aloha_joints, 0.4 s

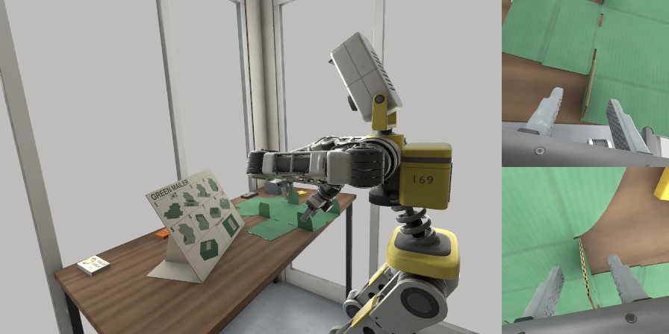R joints 91 25 -116 41 -62 91 21, 536 -271 44, -32 5 -94, -15 -99 0, 56. L joints 90 8 -111 136 -136 95 125, 301 2 68, 58 -9 -81, -15 -99 1, 55. Torso joints 368. Base. Camera -95 848 438, 62 -77 -17, -79 -61 -7
[1.572, 0.136, -1.940, 2.381, -2.366, 1.664, 2.176, 0.50, 1.581, 0.429, -2.028, 0.724, -1.087, 1.593, 0.370, 0.51, 0.368, 0.000, 0.000, 0.000]

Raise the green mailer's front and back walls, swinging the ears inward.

[1.566, 0.128, -1.947, 2.382, -2.373, 1.676, 2.187, 0.50, 1.583, 0.429, -2.032, 0.730, -1.089, 1.588, 0.375, 0.51, 0.368, 0.000, 0.000, 0.000]
